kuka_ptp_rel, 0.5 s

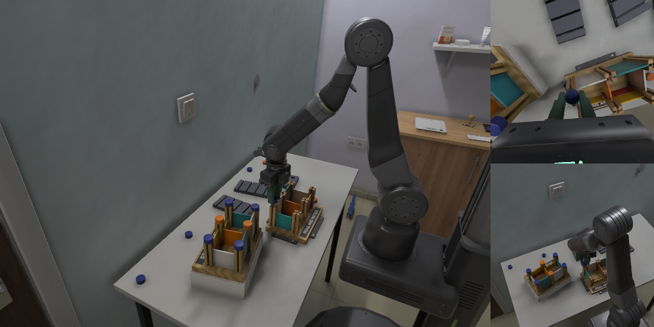R joints -12 29 109 0 42 28, 435 12 140, 0 0 -100, -27 -96 0, 26. Torso joints 463. Base. Camera 121 838 747, 41 -78 -47, -89 -46 1

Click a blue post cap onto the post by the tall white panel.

PTP_REL {A1 -0.03, A2 2.28, A3 0.79, A4 -0.01, A5 -3.07, A6 0.04}
GRIP(0.7)
